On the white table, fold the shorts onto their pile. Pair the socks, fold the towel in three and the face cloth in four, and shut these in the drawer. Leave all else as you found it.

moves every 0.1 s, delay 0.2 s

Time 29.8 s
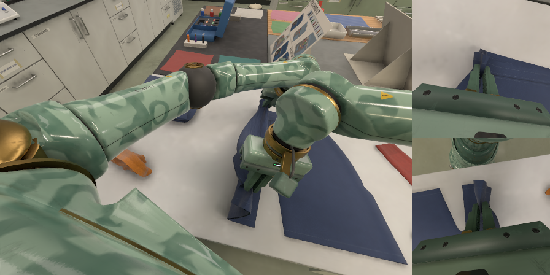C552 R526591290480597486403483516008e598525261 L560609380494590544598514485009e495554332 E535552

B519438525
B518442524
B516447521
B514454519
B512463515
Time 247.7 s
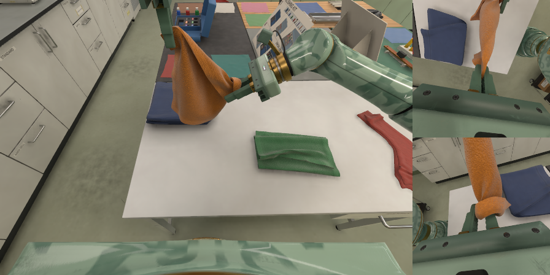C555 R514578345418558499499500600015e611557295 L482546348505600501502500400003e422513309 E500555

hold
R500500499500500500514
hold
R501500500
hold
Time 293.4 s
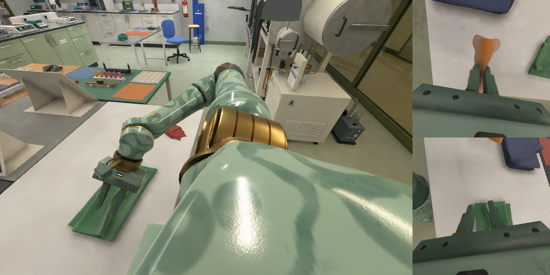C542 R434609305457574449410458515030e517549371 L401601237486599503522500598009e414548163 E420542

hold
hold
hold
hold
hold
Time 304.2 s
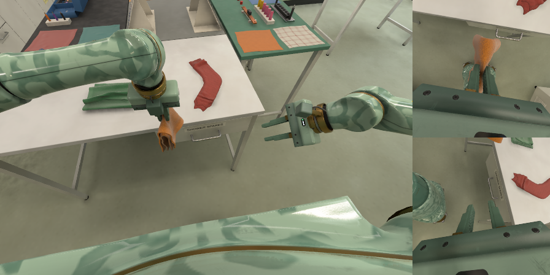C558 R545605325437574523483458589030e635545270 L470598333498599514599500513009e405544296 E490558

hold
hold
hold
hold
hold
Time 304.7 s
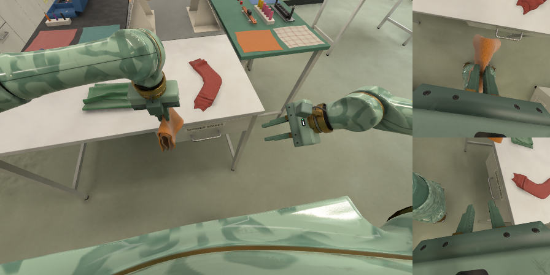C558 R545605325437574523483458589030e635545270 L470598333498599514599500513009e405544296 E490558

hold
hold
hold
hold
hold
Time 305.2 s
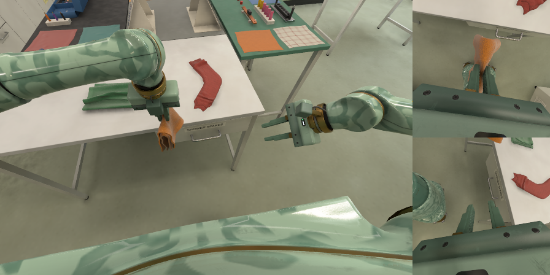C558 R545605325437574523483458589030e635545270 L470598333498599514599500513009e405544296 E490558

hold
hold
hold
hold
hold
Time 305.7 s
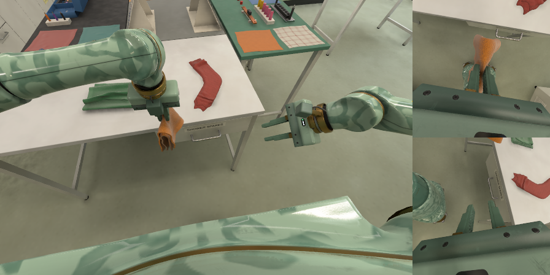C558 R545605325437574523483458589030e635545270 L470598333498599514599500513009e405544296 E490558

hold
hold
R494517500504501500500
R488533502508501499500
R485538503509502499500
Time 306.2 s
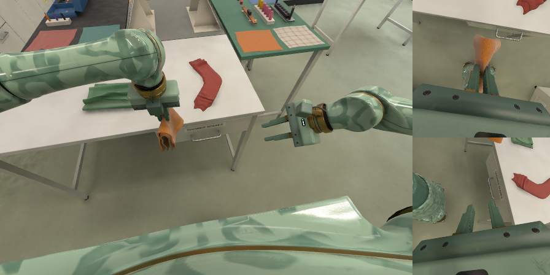C558 R544608326438574525484456588030e635548271 L470597333498599514599500513009e405544296 E490558

R485537504509502500503
R484536505509502500500
R485534507509502499500
R485533508509502499500
R484532509509502499500
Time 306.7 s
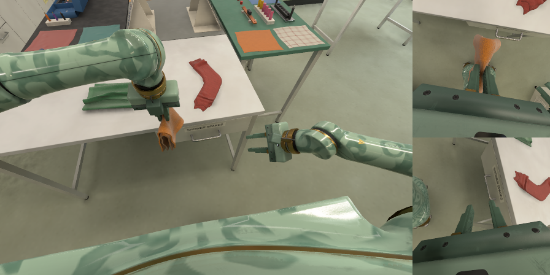C558 R537626328439569538486443581033e630566270 L470597333498599514599500513009e405544296 E490558

R484530510509502499500
R484528511509502499500e471542480
R484527512509502499500e463546471
R485527513509502499503e459544469
R486525513509503499500e457537473
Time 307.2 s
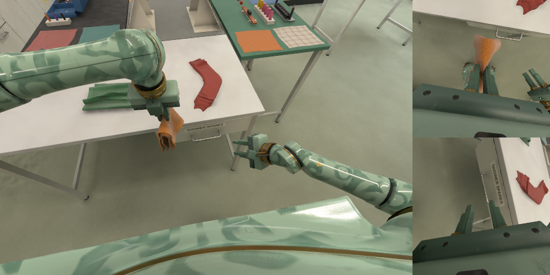C558 R527645335441562552487430570033e613593261 L470598333498599514599500513009e405544296 E490558

R485524513509503499500e458530479
R485522514509502499500e460523486
R485520515509502499500e463518493
R484519516e467514501
R483519517502501500500e469511508
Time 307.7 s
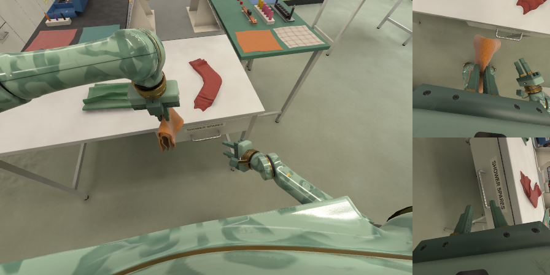C558 R519656342444554563489420559036e595606252 L470597333498599514599500513009e405544296 E490558

R483518519e470509513
R483516521e471506518
R483515522
R484513521
R490507514
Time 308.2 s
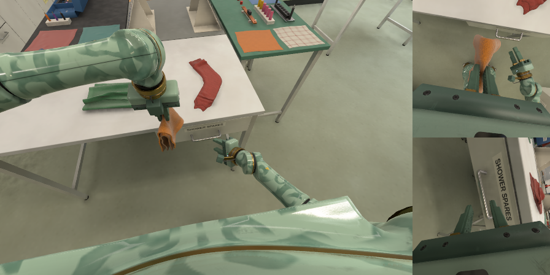C558 R509667353444552565489418556036e576612261 L470597333498599514599500513009e405544296 E490558

hold
hold
R501500499
hold
hold
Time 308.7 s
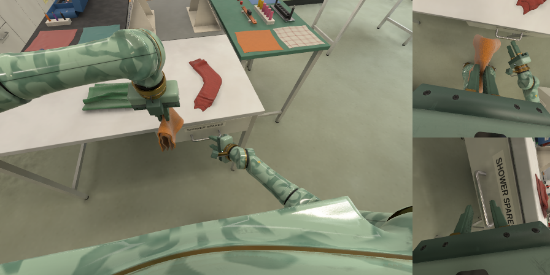C558 R506669357444552565489418556036e573612265 L470598333498599514599500513009e405544296 E490558

R493506507500500500497
R487512514500500500495
R487512516
R489509513500500500497
R493506508
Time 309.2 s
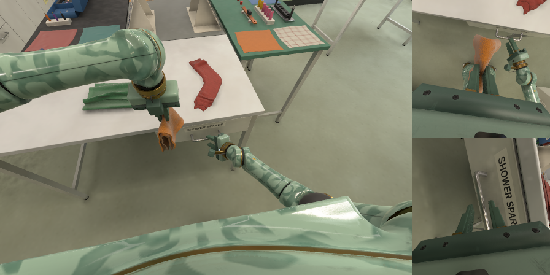C558 R503673361444552565489418556031e570611270 L470598333498599514599500513009e405544296 E490558

R496504505
hold
hold
hold
R500500500500500499472
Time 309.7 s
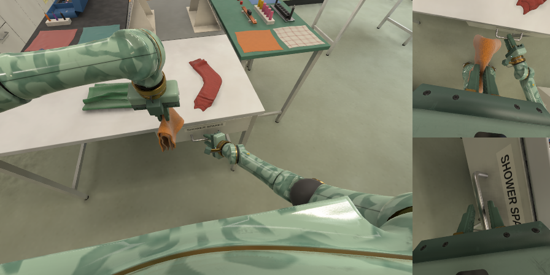C558 R500675364444552565489418556028e566608279 L470598333498599514599500513009e405544296 E490558

R500500500
R500500499500500500500
hold
hold
hold
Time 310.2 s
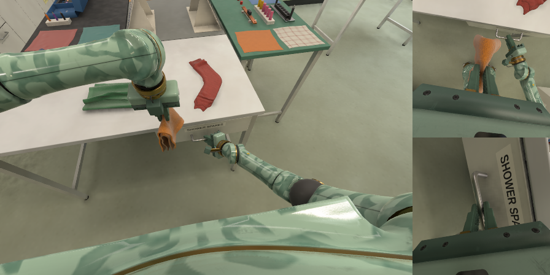C558 R500675365445552565489418556012e566608278 L470598333498599514599500513009e405544296 E490558

hold
hold
hold
R501501495
R501501492
R502501489
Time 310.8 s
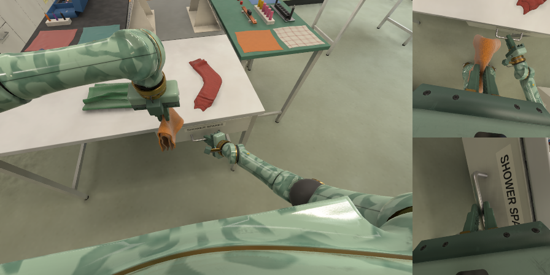C558 R500675365445552565489418556012e566609278 L470598333498599514599500513009e405544296 E490558

R502501485
R503501483
R503501483
R503500483
R503500481
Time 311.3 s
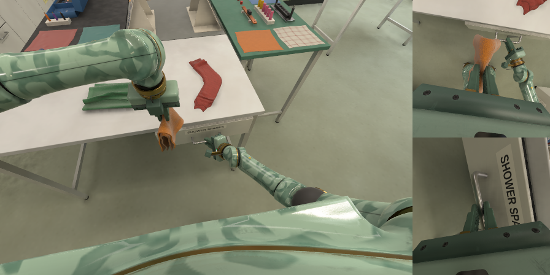C558 R501675360445552565489418556012e567611271 L470598333498599514599500513009e405544296 E490558

R503500479
R503500478
R504500476e502504474
R504500475e502504472
R504500473e502503472
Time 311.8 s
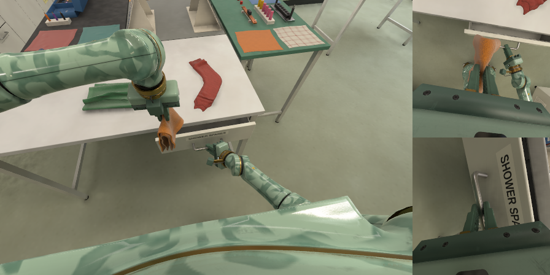C558 R503675350445552565489418556012e569613259 L470598333498599514599500513009e405544296 E490558

R504500472e501501471
R504500470
R504500468
R504500467
R504500465e503496468
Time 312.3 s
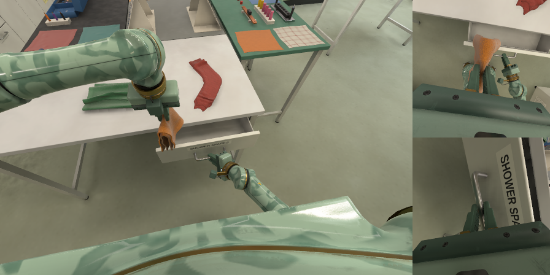C558 R505675338445552565489418556012e570614247 L470598333498599514599500513009e405544296 E490558

R505499463e503495467
R505499462e504493467
R504499461
R504499462
R501499474
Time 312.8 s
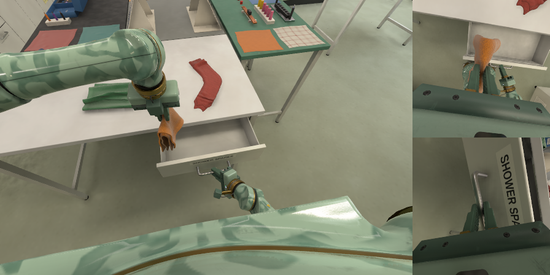C558 R509675320445552565489418556012e573611230 L470598333498599514599500513009e405544296 E490558

hold
R497499497
hold
hold
hold
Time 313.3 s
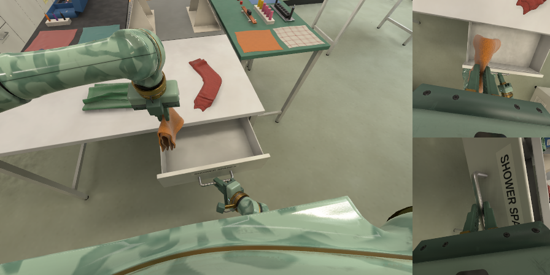C558 R510676311445552565489418556012e575609223 L470598333498599514599500513009e405544296 E490558

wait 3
R498499491
R500499484
R501499480
R502499480
R502499481
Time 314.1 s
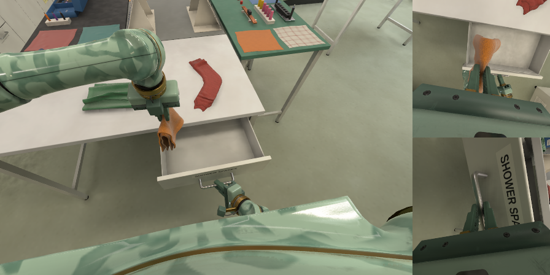C558 R511676307445552566489418556012e576608221 L470598333498599514599500513009e405544295 E490558

R502499482
R503499481
R503499482
R502499487
hold
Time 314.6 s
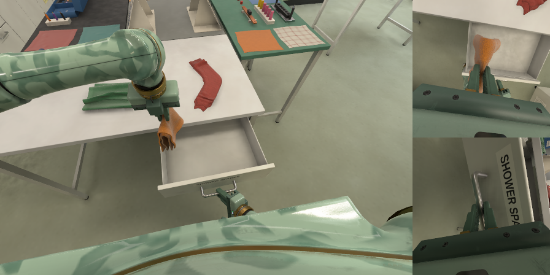C558 R513676298445552566489418556012e581605216 L470598333498599514599500513009e405544296 E490558

hold
hold
R501499493
R502499488
R503499485
R503499485
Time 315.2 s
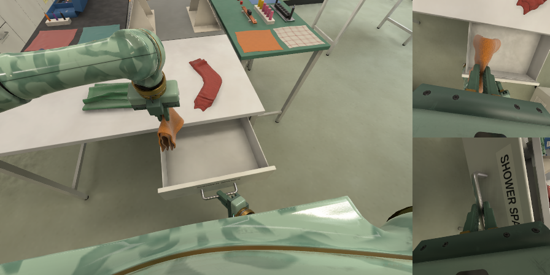C558 R514676297445552565489418556012e581604215 L470598333498599514599500513009e405544296 E490558

R502499485
R502499486
R502499490
R501499494
hold
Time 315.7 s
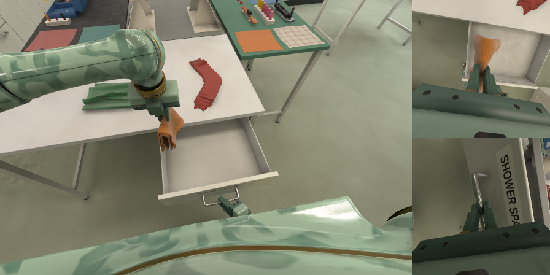C558 R515676291445552566489418556012e583602212 L470598333498599514599500513009e405544296 E490558

hold
R501499491
R502499485
R503499482
R503499483
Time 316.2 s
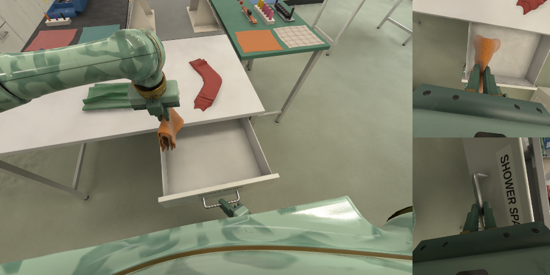C558 R515676288445552565489418556012e584601211 L470598333498599514599500513009e405544296 E490558

R502499488
hold
hold
hold
R501499494
R501499491
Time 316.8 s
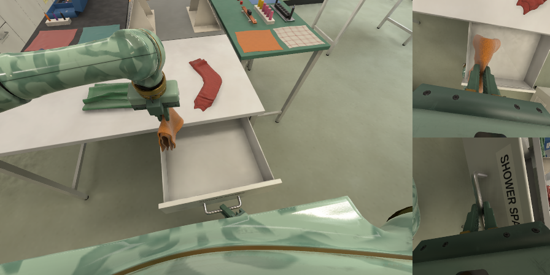C558 R516676284445552565489418556012e586599210 L470598333498599514599500513009e405544296 E490558

R502499488
R502499488
R502499489
R501499490
R501498492
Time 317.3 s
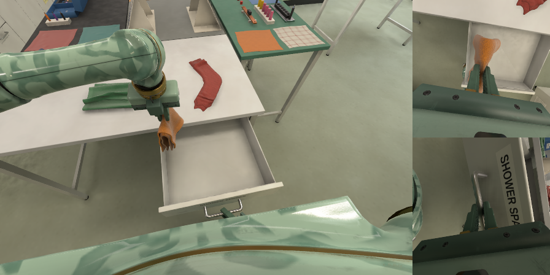C558 R517676280445552565489418556012e587598208 L470598333498599514599500513009e405544296 E490558

hold
hold
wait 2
R501498494
R501498491
R502498489
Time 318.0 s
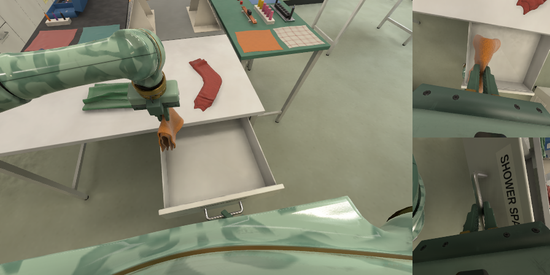C558 R517676279445552565489418556012e588597208 L470598333498599514599500513009e405544296 E490558

R502498489
R502498489
R502498489
hold
hold
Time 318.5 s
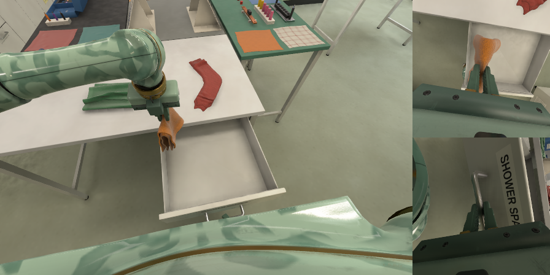C558 R518676275445552565489418556012e589596206 L470598333498599514599500513009e405544296 E490558

hold
R500498497500500501508
R500498497500500501510 L500500500
R500499497499500500508 L500501501
R500499499500500500508 L501501502
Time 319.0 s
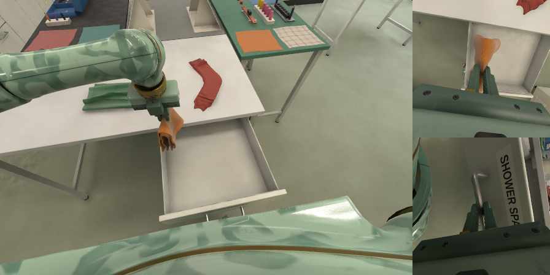C558 R518676274445552565489418556022e589595206 L470598333498599514599500513009e405544296 E490558

R500499501 L501502502
R501499500 L501503502500501500500
R504497494 L502504502499508500500
R507493489 L503505503498515500500
R510490487 L504507503498518500500
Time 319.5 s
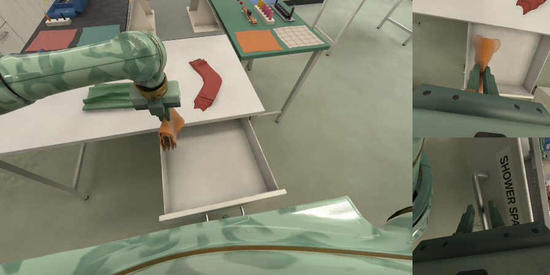C558 R519675273445552565489418556030e590595206 L471599334499599513600500508009e406546296 E490558

R512488488499500500500 L505509503498519500500
R511487493498499501500 L504510504499518502500
R509488499497499501500 L503510504501517503500
R507488502496499500500 L503509505502516503500
R507487503496498500500 L503509504501516503500
